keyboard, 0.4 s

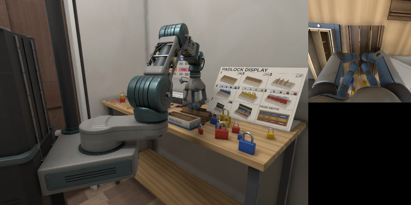R 220 263 954, 0 100 0, 100 0 -5, 23, tips 0 -21 158, 21 0 158, 0 21 158, -21 0 158. Base. Camera 1146, -1 24 97, 100 4 0

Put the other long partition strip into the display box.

> d1 f15 x1
